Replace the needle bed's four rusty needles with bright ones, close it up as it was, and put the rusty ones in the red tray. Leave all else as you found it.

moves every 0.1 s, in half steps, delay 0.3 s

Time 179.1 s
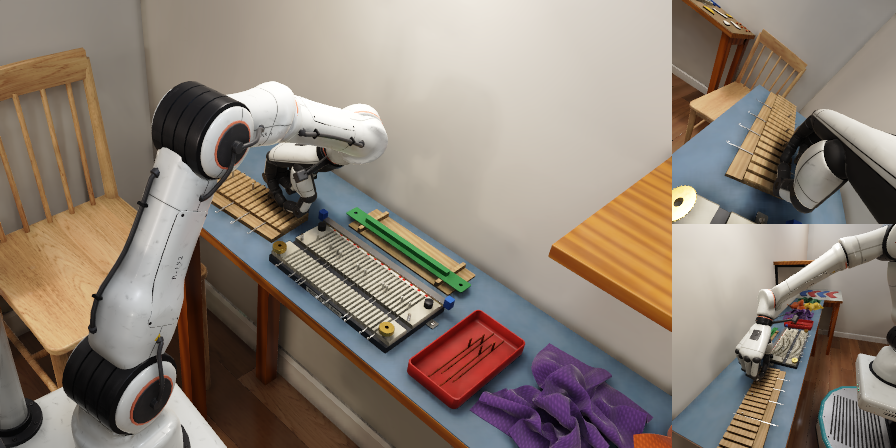C539 R489727547494600506433491574000t524556655i527576658m509561605r486557594l469556584e464622447

Rt501506497m500500495r500500496
Rt501506497m500500495r500500496l501501496
Rm500500495r500500496l501501497
Rr500500496l501501497
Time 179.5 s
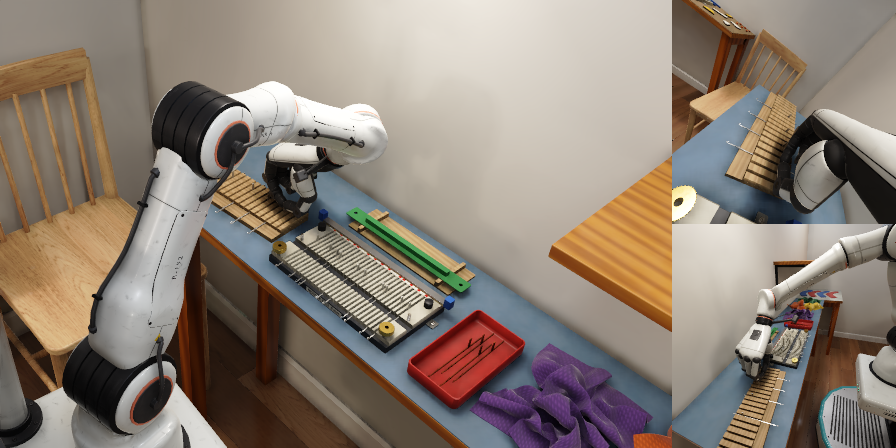C539 R489727547494600506433491574000t525557654i527575656m509561601r486557590l470556581e464622447

Rm500500496r500501496l500501497
Rm500500496r499501496l500500497
R501496498m500500496r499501496l500501497
R501492498m500501496r499501496l500501497
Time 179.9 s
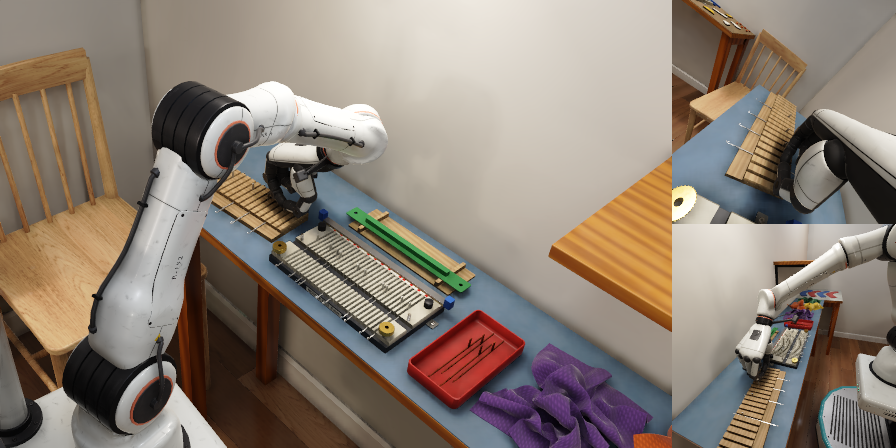C539 R489727547494600506433491574000t525557654i527575656m510561596r486557586l470558577e464622447

R500482496
R500468496
R501458498m500502498r500502499l500501499
R501458498
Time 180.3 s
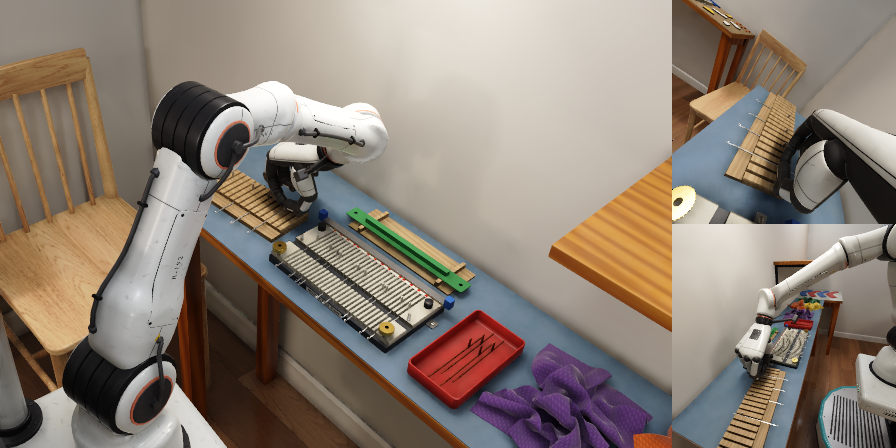C539 R489726547494600506433491574000t525557654i527575656m510562591r486558581l469559573e463622446

R499468497
Rr500502499
R499494497
hold
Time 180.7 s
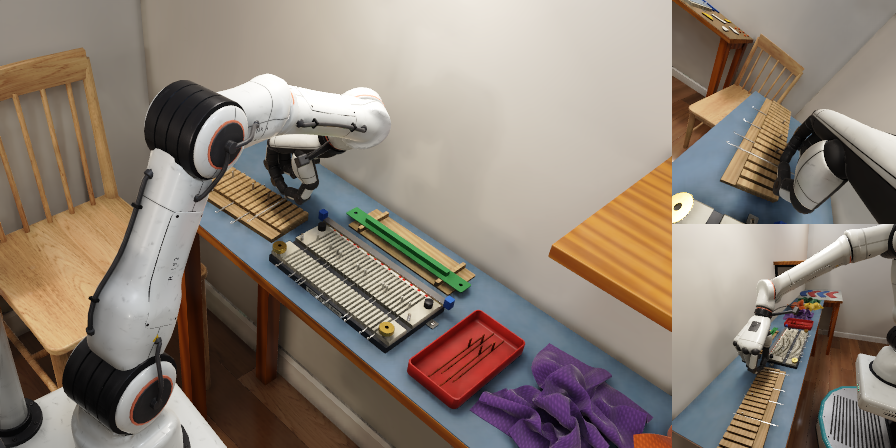C539 R490718547494600506433491574000t525557654i527575656m510564589r486560580l469560573e462621444

hold
hold
R508498473499502502500
R518496444497504503500
R524494425497504503500
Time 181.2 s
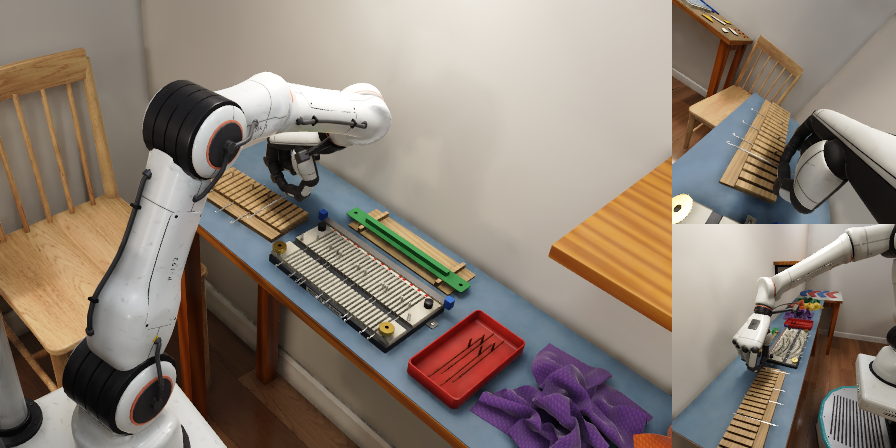C539 R489717547494600506433491574000t525557654i527575656m510564589r486561579l469560572e462620444

R528494416497506503500
R528494410496506505500
R528496410494506504500
R528498412494504504500
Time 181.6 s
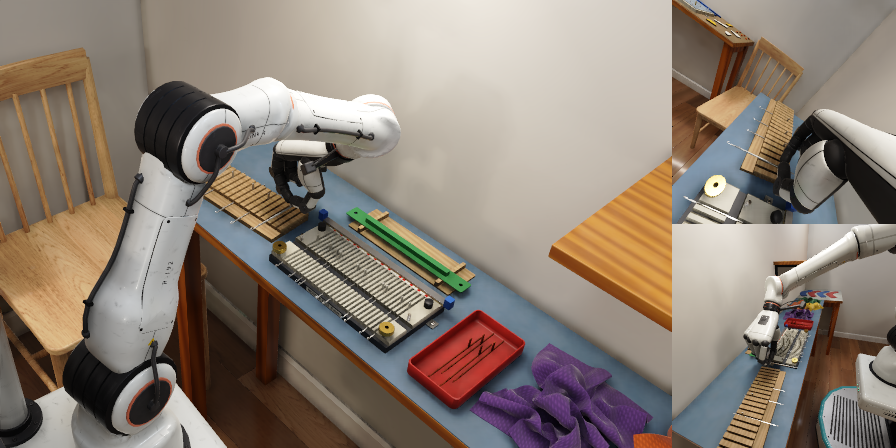C539 R493717535493600505436491576000t525557654i527575656m510564589r486561579l469560572e461618439

R527500418493504506500
R518516444491504505500
R509530475491502505500
R501524492
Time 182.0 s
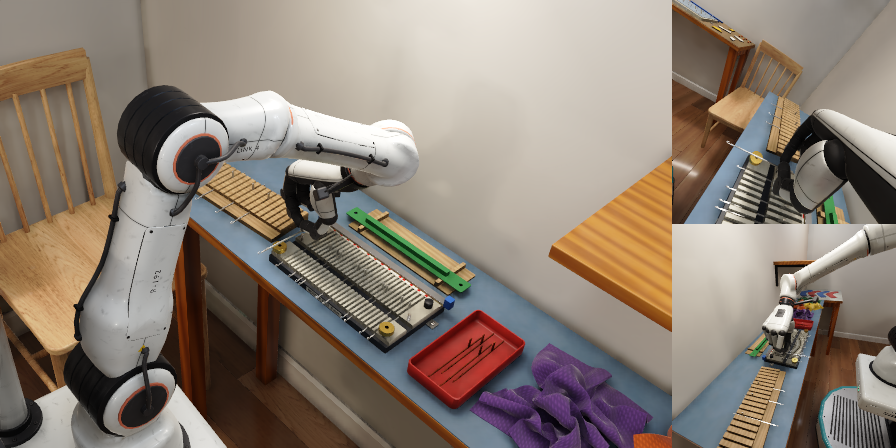C539 R499716514489599503440491579000t525557654i527575656m510564589r486561579l469560572e458615428

R501508498
hold
hold
R499504497497498501500
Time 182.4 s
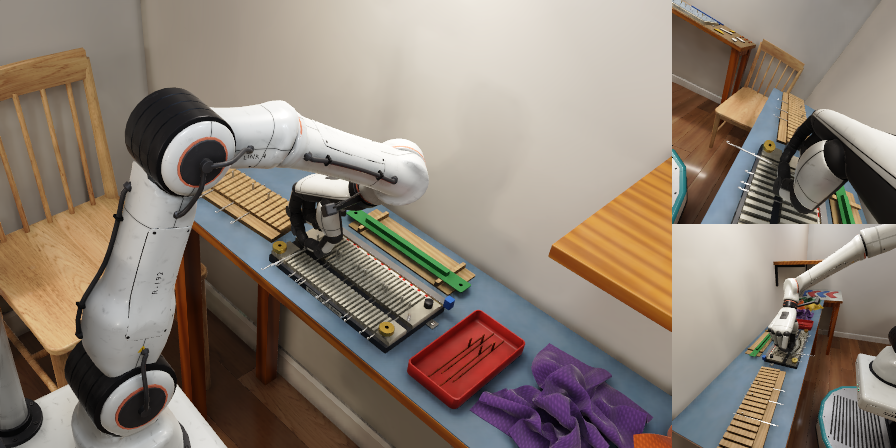C539 R500721511487599500441492580000t525557654i527575656m510564589r486561579l469560572e460616429

R499508497
R500510500
R498508499
R499508497
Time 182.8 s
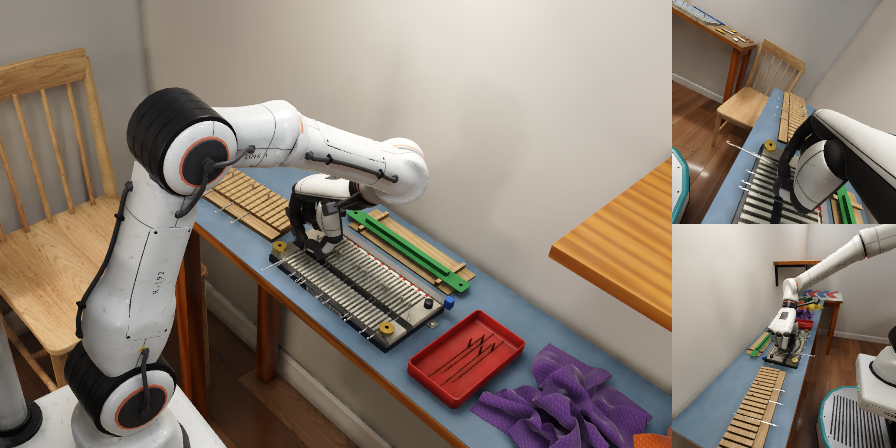C539 R500722510486599498440493580000t525557654i527575656m510564589r486561579l469560572e461616430

R499508497
R501508498502500496500
R499508497505500493500
R497506497508500492500
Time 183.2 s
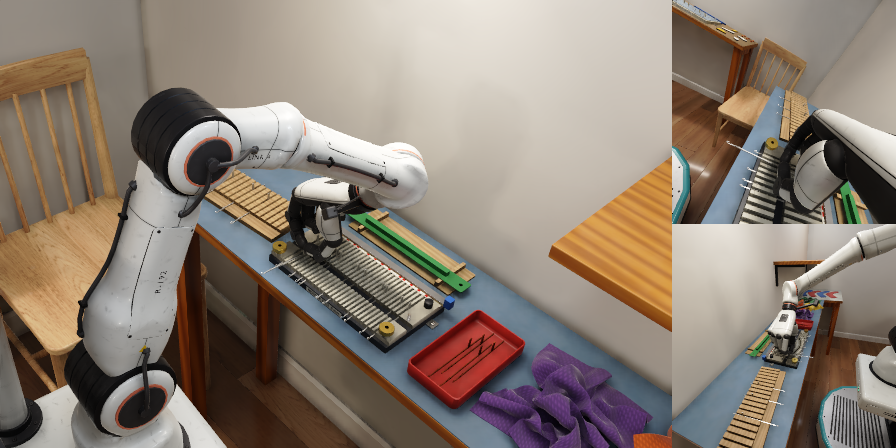C539 R500724510486599498440493580000t525557654i527575656m510564589r486561579l469560572e462616431

R497506497508500492500
R500504496504500495500
hold
R501498498
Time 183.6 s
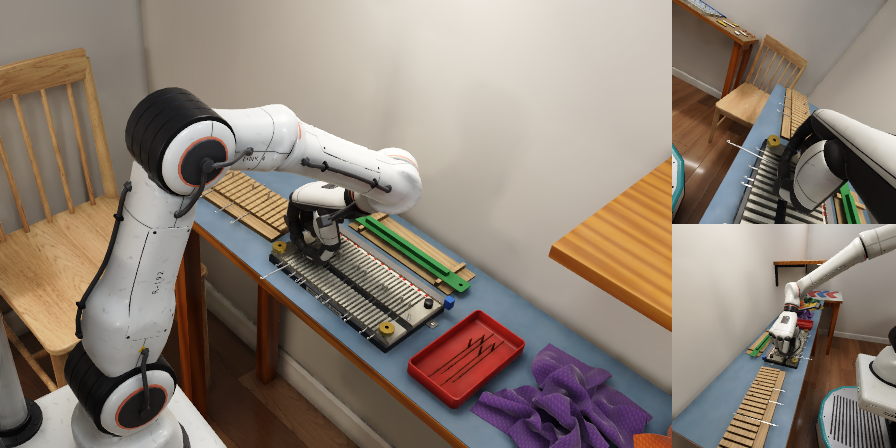C539 R500726511491600502440493580000t525557654i527575656m510564589r486561579l469560572e459615429

hold
Rt501504498i501496498
Rt500501499i500499499
Rt500499500i500501500
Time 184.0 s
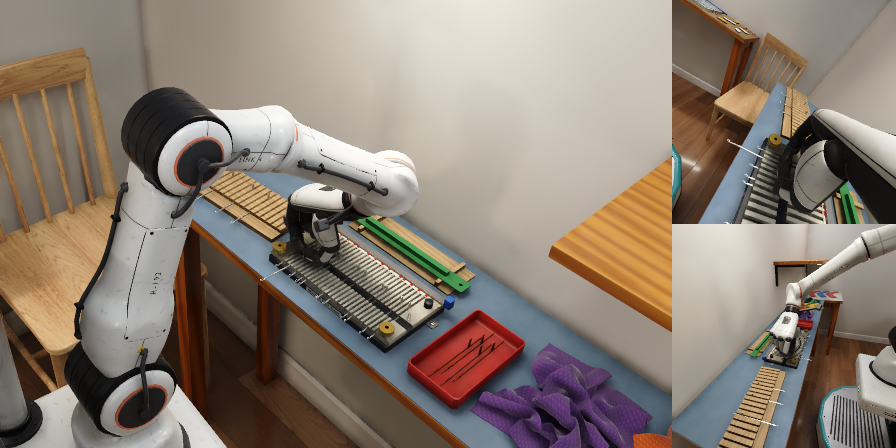C539 R500726510492600503440493580000t525557654i527575656m510564589r486561579l469560572e459615429

Rt500499500i500501500
R498496499t500498500i500502500
R498486499t500498500i499502500
R497472501t500494500i499507500m500499503r500499502l500499502
R493462512503500499500m500499508r500500505l500500504
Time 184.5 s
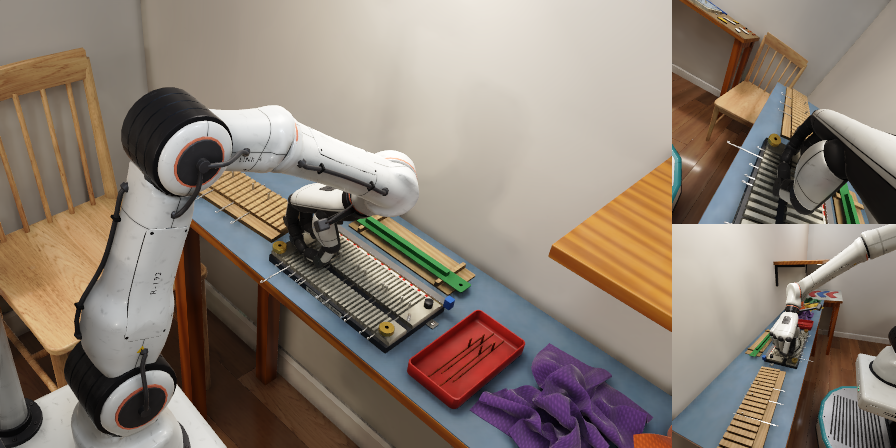C539 R500726510492600503440493580000t524555654i526576657m510564589r486561579l469560572e459615429

R485460530503498499500t500497500m499497510r500498505l500498505
R471478562i500502500m499498511r500497509l501497508
R459500589501496498500t500500501m499499508l501498505
R451512603503494499500m500501505r499501505
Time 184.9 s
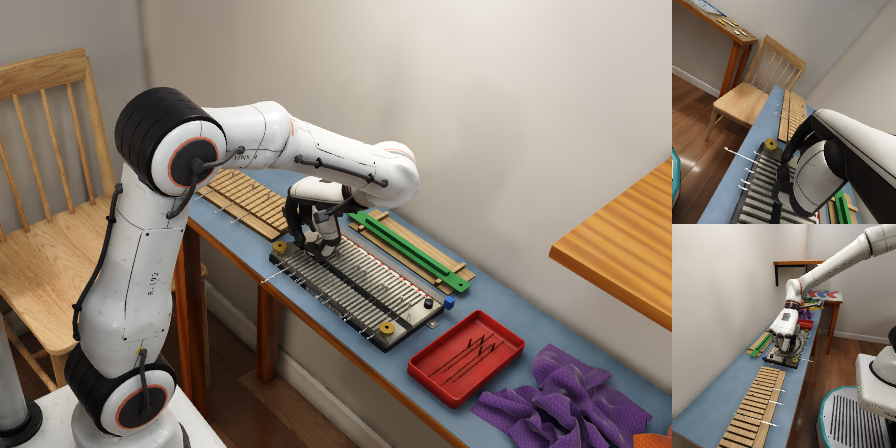C539 R499720513492600504440492579002t524550654i526583657m510563594r486561583l468559575e457615428

R451512603505494498500m500501503r500500503l501500502
R451512603505494498500r500500503
R452510599507494499500
R464508578m500500501r500499502l500499502
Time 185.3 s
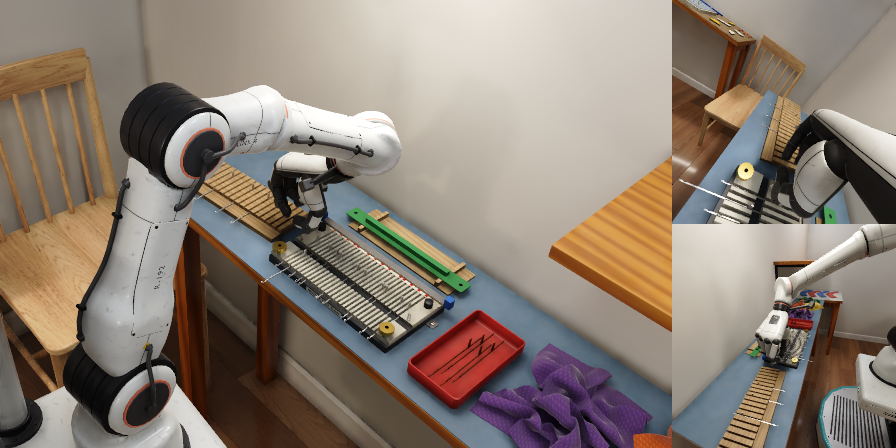C539 R492719530493600503437493577002t524549655i526584657m509561603r486558590l469557581e458616435

R474504554
R485502529504500500500
hold
Rl501500500
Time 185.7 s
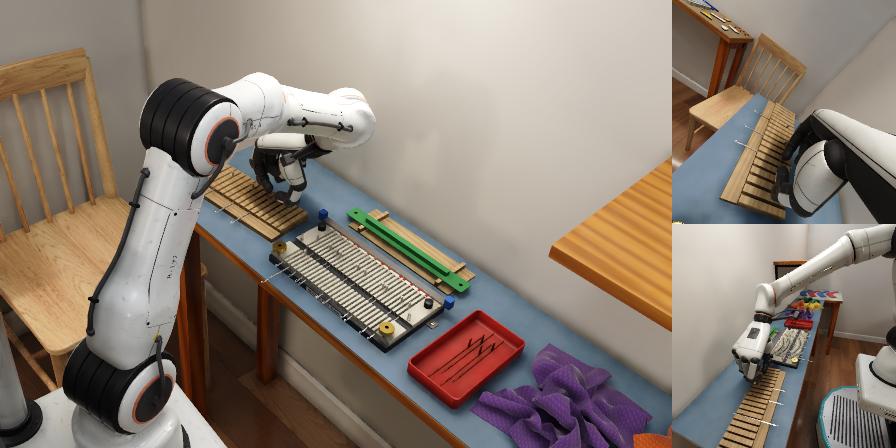C539 R483722551494600504434493575002t524549655i526584657m509562605r486558593l470556583e461621446

hold
R499500497
R499508497
R499516497500498500500
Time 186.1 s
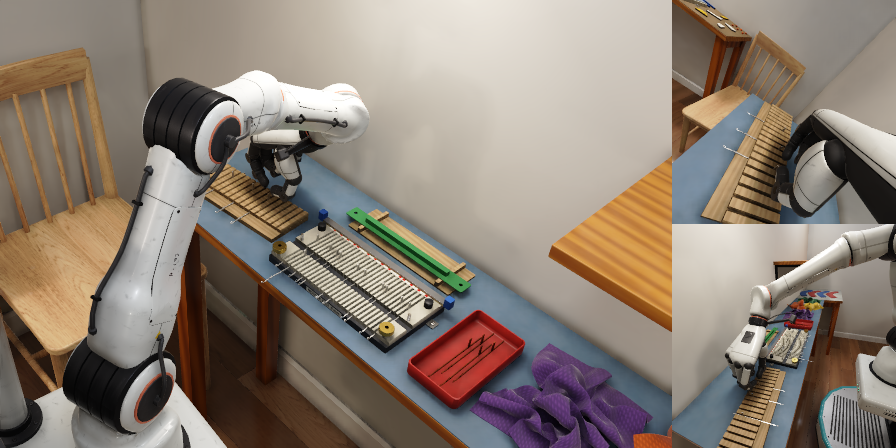C539 R481723555494600506434492574002t524549655i526584657m509562605r486557594l470556584e461622448

R501520498
R501516498
hold
R499500497
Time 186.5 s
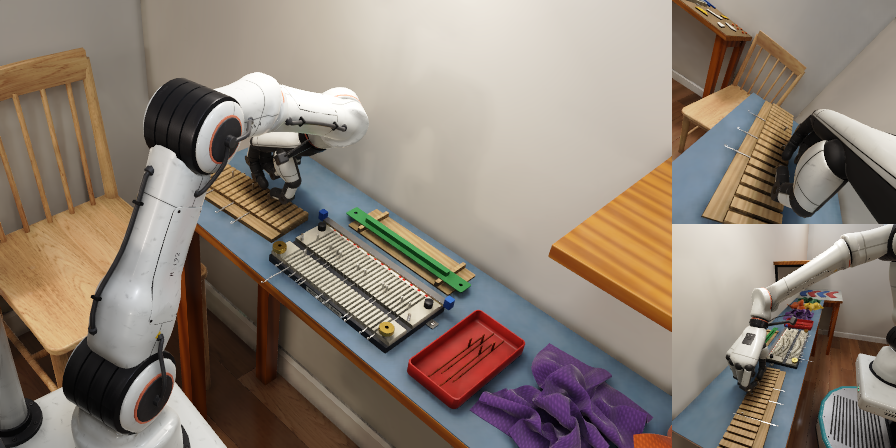C539 R481725555494600506433492574002t524549655i526584657m509562605r486557594l470556584e461623449

hold
hold
hold
hold
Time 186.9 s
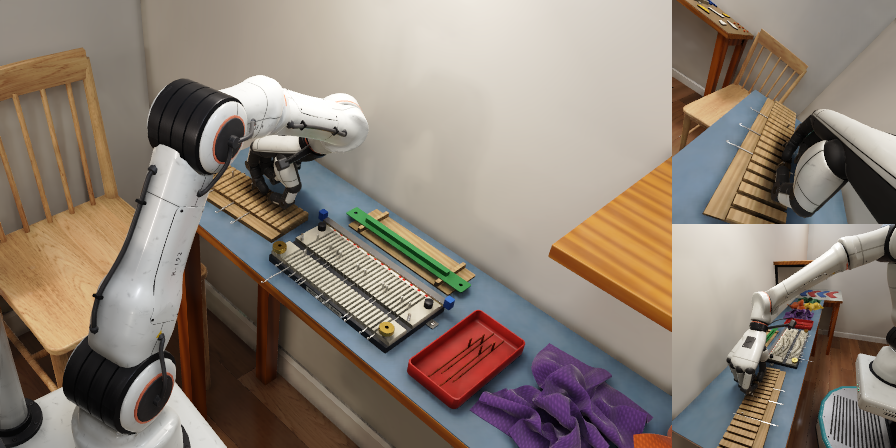C539 R481727555494600506433492574002t524549655i526584657m509562605r486557594l470556584e462623450

hold
hold
hold
hold
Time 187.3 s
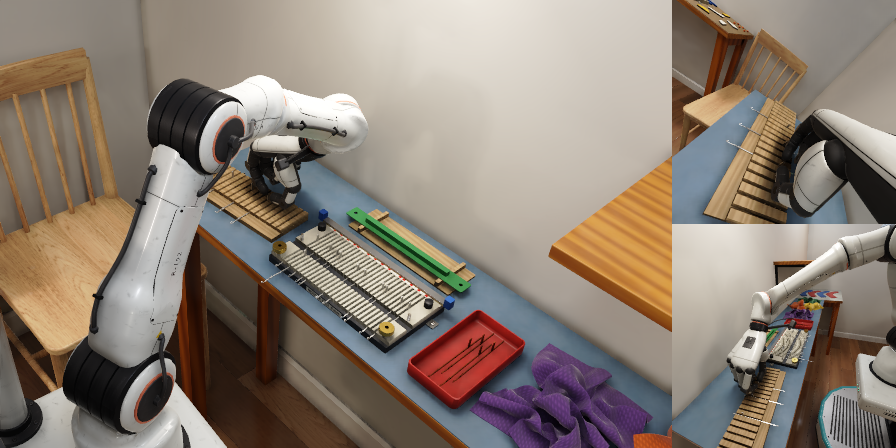C539 R481727555494600506433492574002t524549655i526584657m509562605r486557594l470556584e462623450

Rt500502500i500498500
Rt500505500i500495500
hold
Rt500504500i500495500
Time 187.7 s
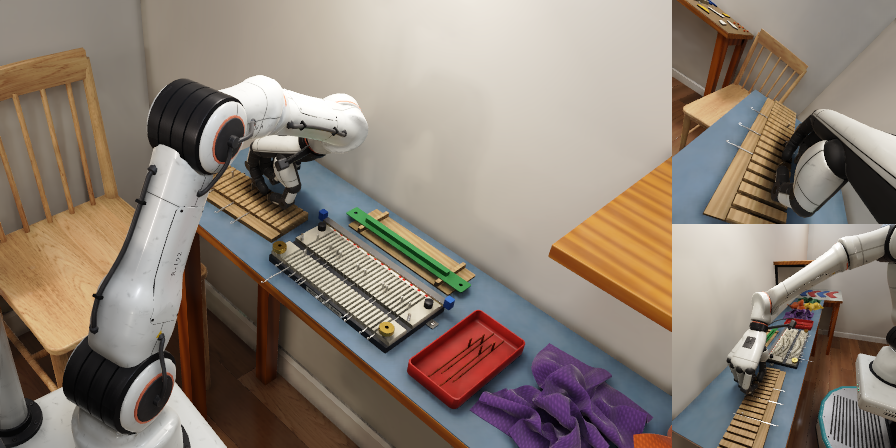C539 R481727555494600506433492574002t524549655i526584657m509562605r486557594l470556584e462623450

Rt500504500i501495500
Ri501495500
Rt500504500i501495500
Rt500500499i500499499
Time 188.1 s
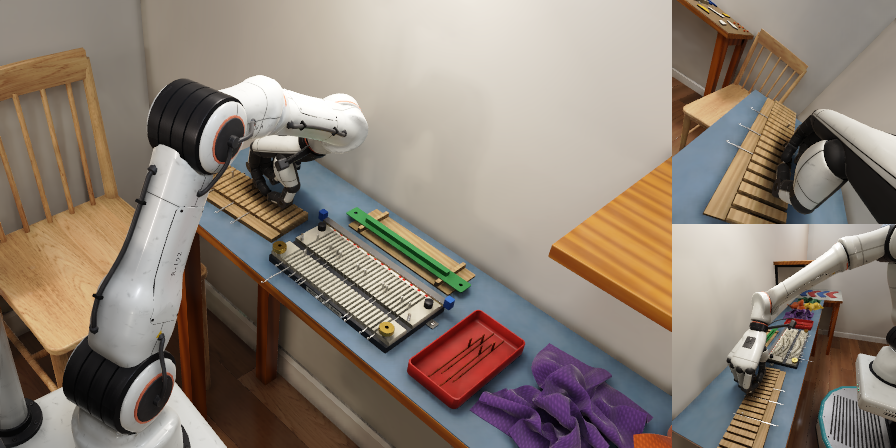C539 R481727555494600506433492574000t524555655i526579657m509561605r486557594l470556584e462623450

Rt500503497i500497497m500500498r500500497l500500498
Rt501505496i501495496m500499495r500500496l501500496
Rt501506497i501494497r500500496
Rm500500495r500500496l501501496
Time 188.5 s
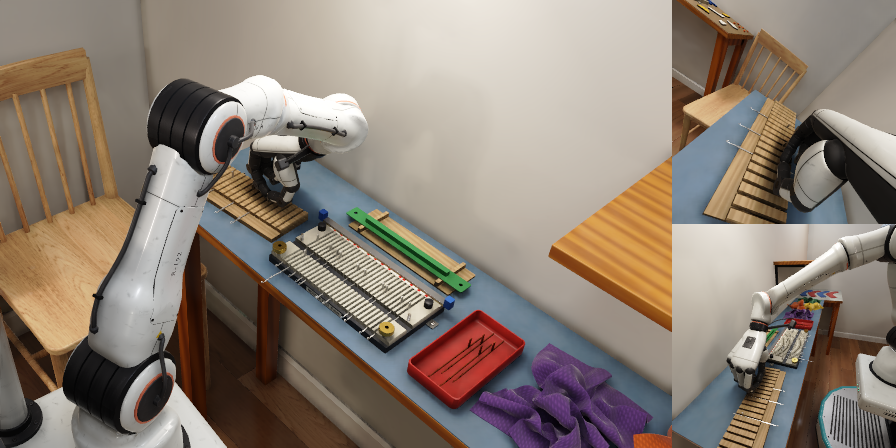C539 R481727555494600506433492574000t524556655i527576657m509562605r486557594l470556584e462623450

Rm500500495r500500496l501501496
Rr500500496
Rm500500496r500501496l500501497
Rm500500496r500501496l500501497
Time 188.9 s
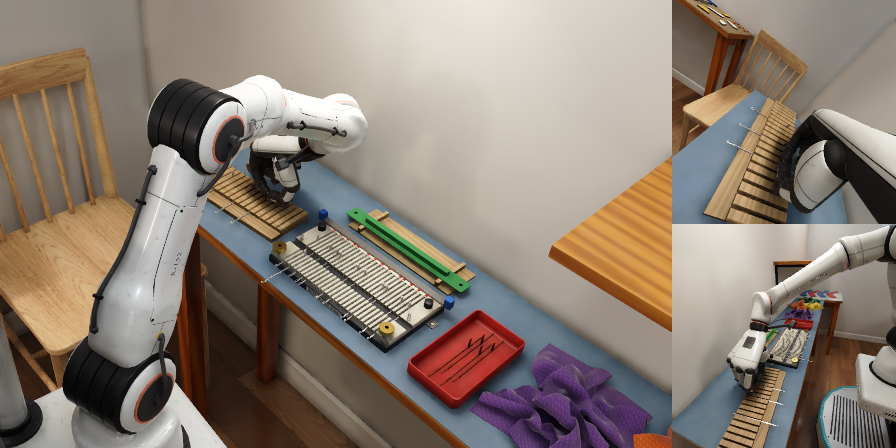C539 R481727555494600506433492574000t524557654i527575656m509561599r486557589l470556579e462623450

R501492498
R501486498m500501496r499501496l500501497
R499474497
R499464497
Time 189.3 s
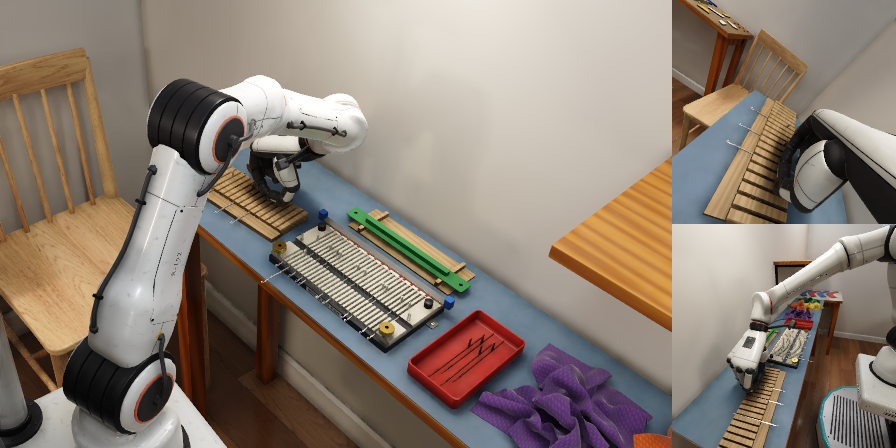C539 R481727555494600506433492574000t524557654i527575656m509561594r487557584l470558575e462623450

R499458497m500502498r500502499l500501499
R499462497
R499474497
Rr499502499
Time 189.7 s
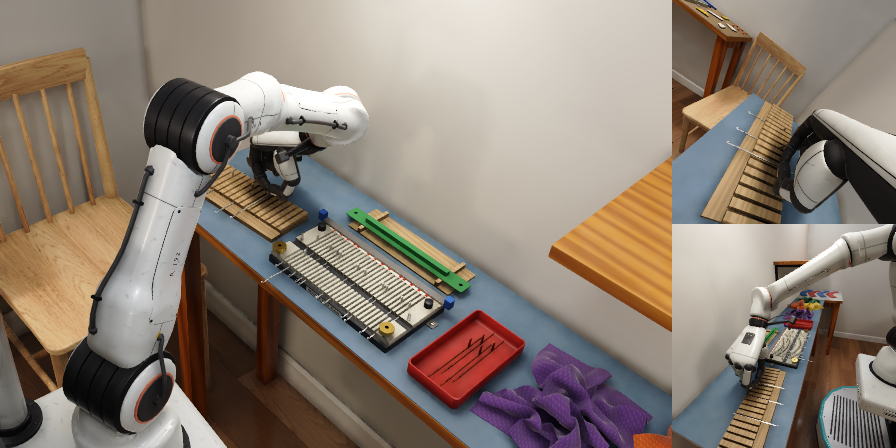C539 R481721555494600506433492574000t524557654i527575656m509562590r486558581l469559573e460622448

hold
hold
R518498473500502500500
R538496447499504502500
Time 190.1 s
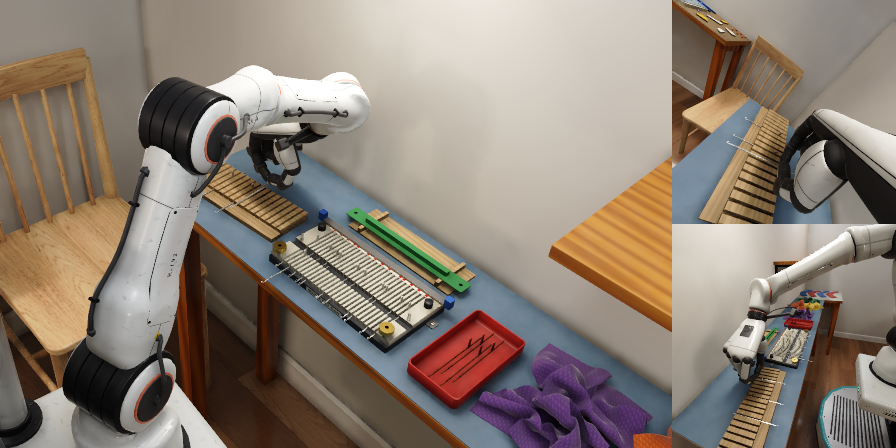C539 R481717555494600506433492574000t524557654i527575656m509564589r486560580l469559572e460621447

R553494429
R558496423498504504500
R560498417497504503500
R559498419495504502500
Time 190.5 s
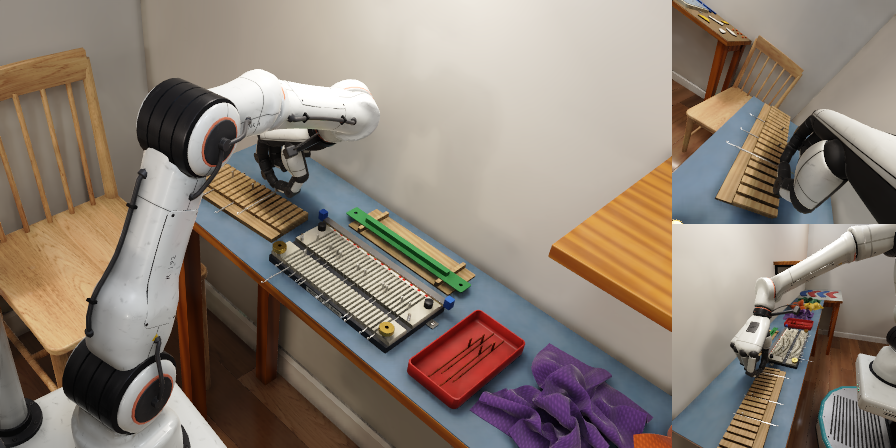C539 R487717546494600506434491575000t524557654i527575656m509564589r485561580l469560572e460619442

R559498419495504502500
R561496415495504502500
R560496417495504502500
R559498419494504504500
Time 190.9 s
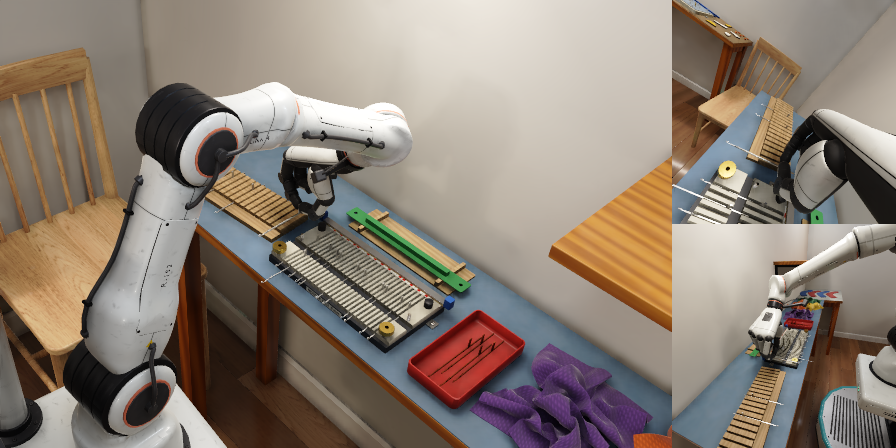C539 R500717528492600505437491577000t524557654i527575656m509564589r485561580l469560572e462618435

R559498419
R557500424495502502500
R538516449492502503500
R520532474489502504500
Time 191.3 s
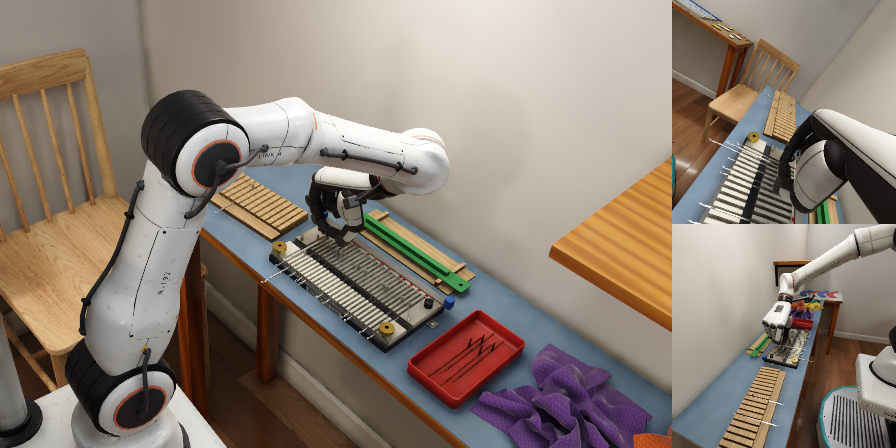C539 R511716512489599504440490579000t524557654i527575656m509564589r485561580l469560572e464617431

R507526490492500503500
hold
hold
R498498499500500500500
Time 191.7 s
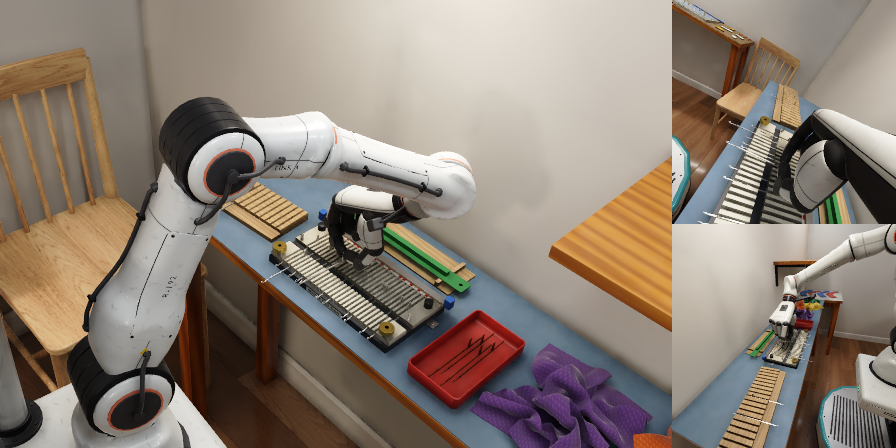C539 R518721502486599499441492581000t524557654i527575656m509564589r485561580l469559572e469619431

hold
R498504499
R497508501498500499500
R497510501
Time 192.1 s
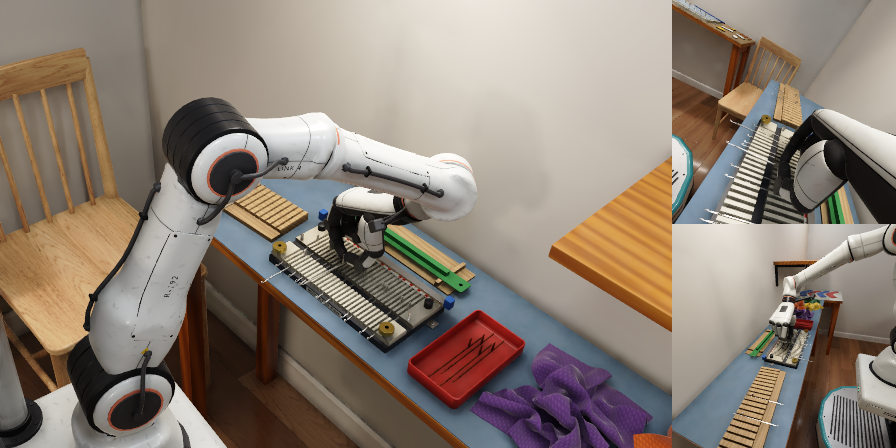C539 R518721502486599499441492581000t524557654i527575656m509564589r485561580l469559572e470619431

R500508500
R501508498
R499508497
R499508497503500497500
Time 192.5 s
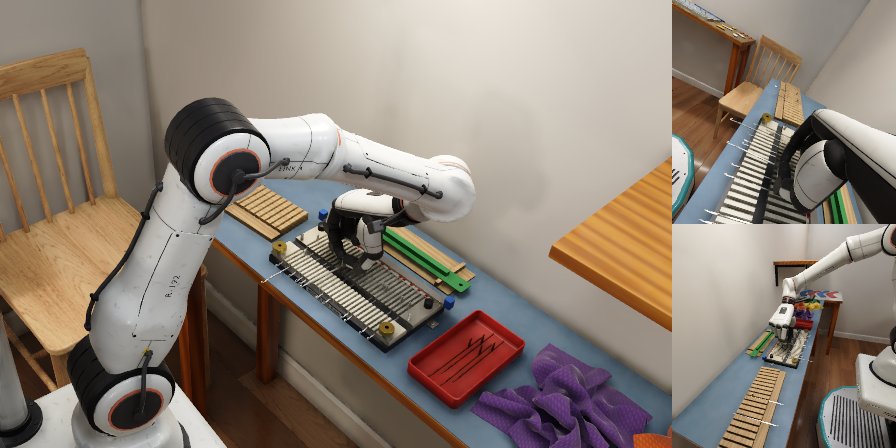C539 R518723503486599498441493581000t524557654i527575656m509564589r485561580l469559572e470619432

R499506497505500493500
R497506497508500492500
R497506497508500492500
hold
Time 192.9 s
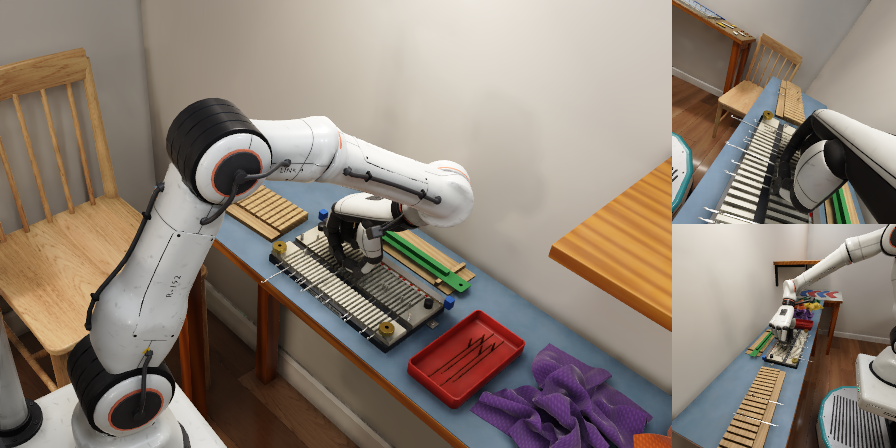C539 R518725503489599500441493581000t524557654i527575656m509564589r485561580l469559572e470619431

R499500497503500499500
hold
hold
R498498499t501504499i501496498
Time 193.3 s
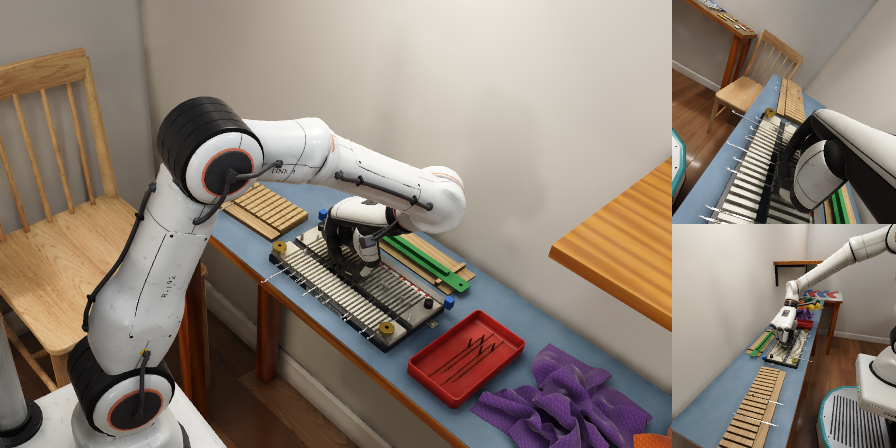C539 R518726503492600504441492580000t524557654i527575656m509564589r485561580l469559572e468618430

Rt500501499i500499499
Rt500499500i500501500
R499496497t500499500i500501500
R498486499t500498500i500502500
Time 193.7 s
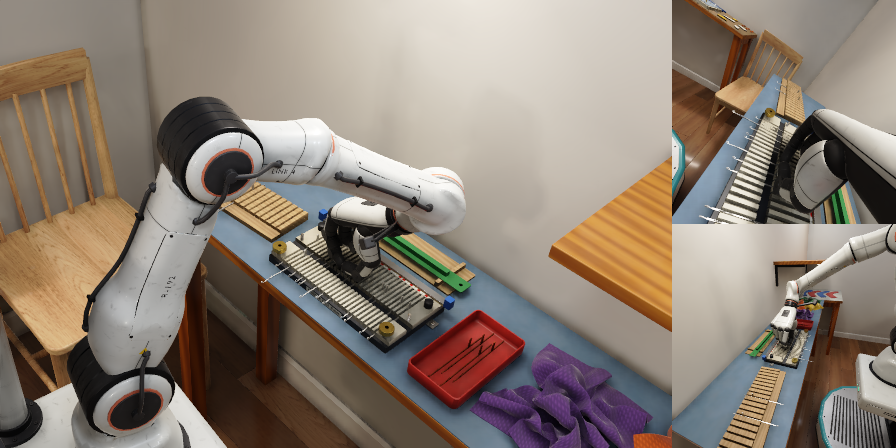C539 R518726503492600504441492580000t524557654i527575656m509564589r485561580l469559572e468618430

R497474501t500497500i499502500
R490462513t500494500i499507500m500499502r500499502l500499502
R477458527500498500500i499506500m500499508r500500505
R455476554501496498500m500500509r500498505l501497507
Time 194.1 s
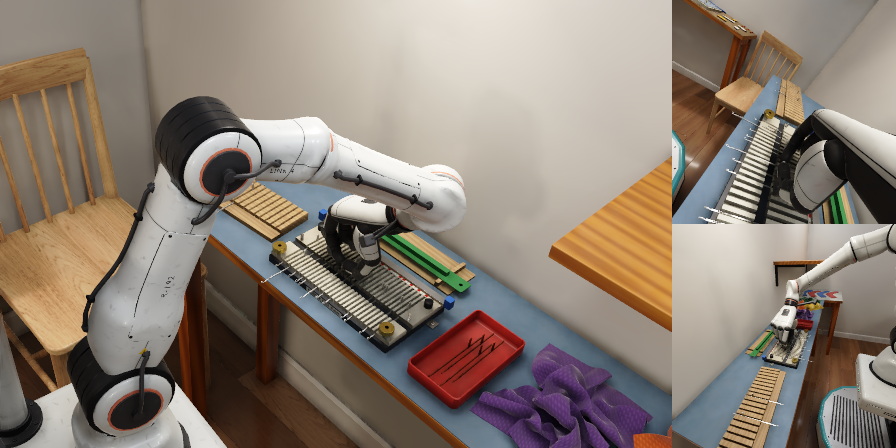C539 R518723503492600504441492580000t524555654i526578656m509564589r485561580l469559572e467618429

R433496580m500500509r500498509l501499504
R423508591503496499500m499502505r500498508l501498507
R423508591503496499500m499500503r500499507l501499506
R427506588504496500500m500500503r500500503
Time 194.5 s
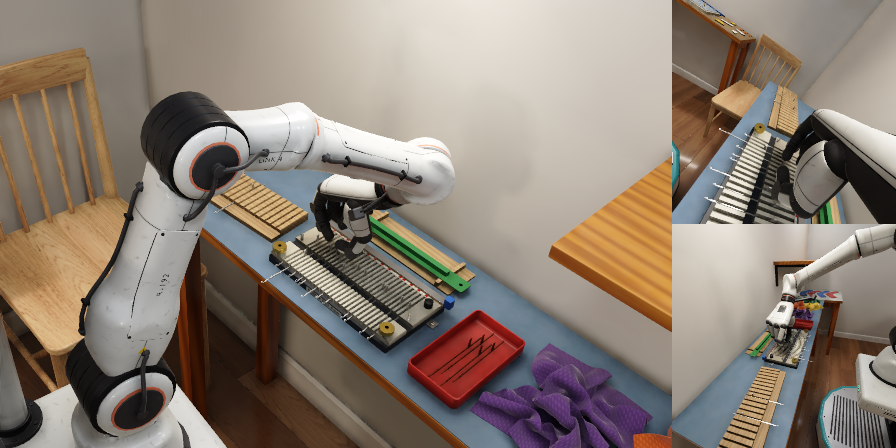C539 R509718514493600503439493579002t524550654i525584656m509563598r486559586l469557578e463617431

R426506590504496500500r500499502
R426506590505496498500m500500503l501500501
R427506588505496498500m500500502
R426506590506496501500m500499502
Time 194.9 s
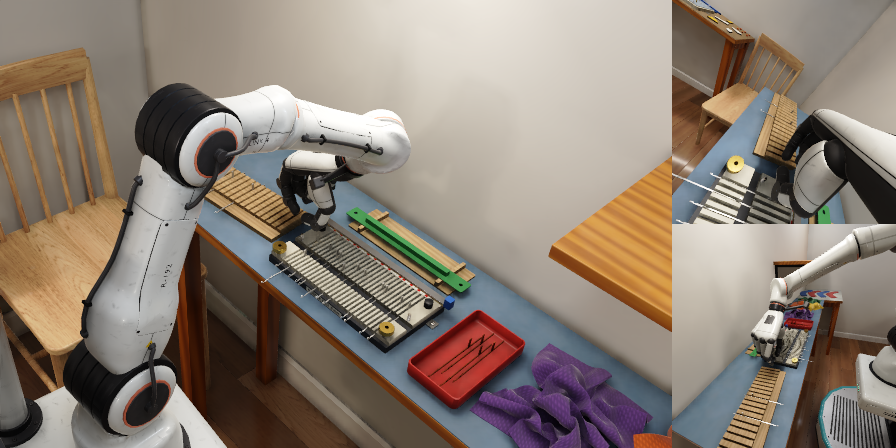C539 R493720535493600503436493577003t524550654i525584657m509563602r486558593l470556584e461618439

R428506586506496501500m500499502
R442504568
R459502550504498500500
R479500524
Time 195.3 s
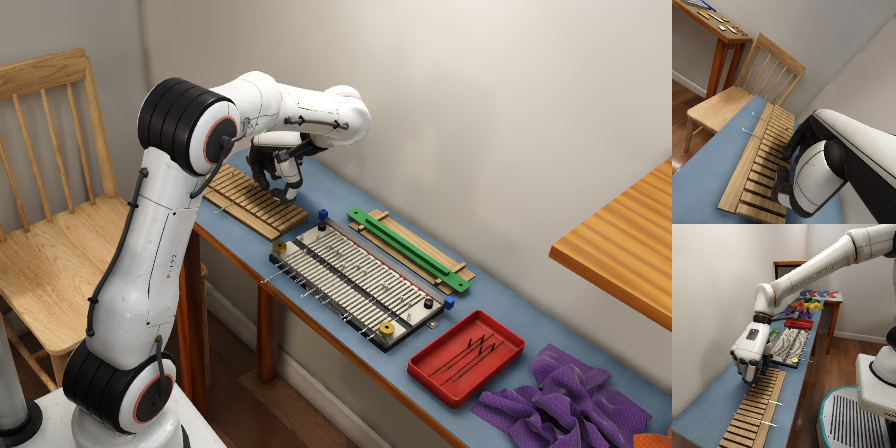C539 R478722555494600504434493575002t524550654i525584657m509562605r486557594l470556584e459622448

R494500504
R501498498
hold
R501500498
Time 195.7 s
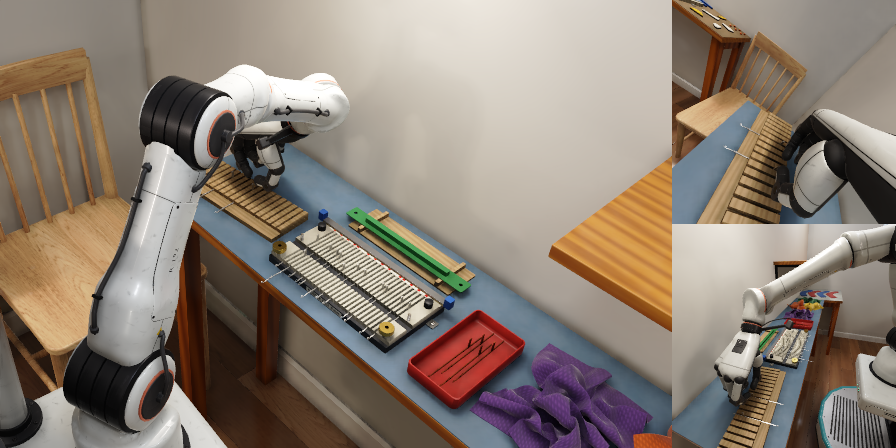C539 R472722562494600505433492574002t524550654i525584657m509562605r486557594l470556584e459623452

R499508497
R499518497
R499520497
R501516498
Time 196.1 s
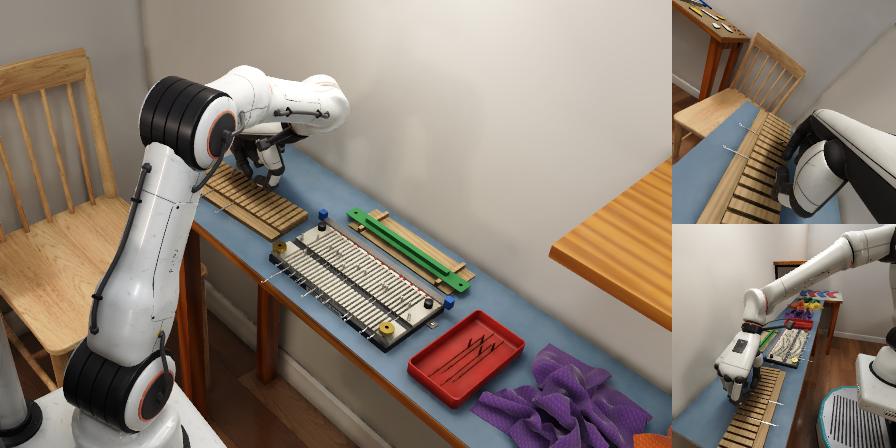C539 R472723562494600506433491574002t524550654i525584657m509562605r486557594l470556584e459623452

R501508498
hold
hold
hold
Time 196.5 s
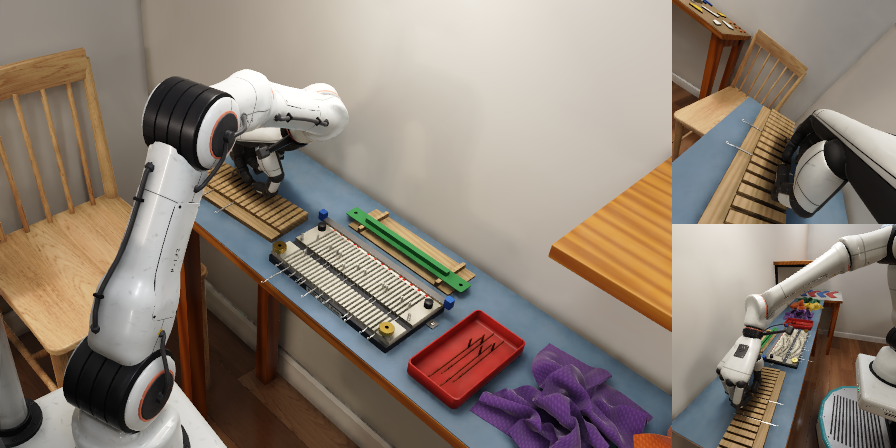C539 R472727562494600506433491574002t524550654i525584657m509562605r486557594l470556584e459624453

hold
Rt500502500i500497500
Rt500505500i500495500
hold
Ri500495500
Rt500503501i500495500
Ri501495500
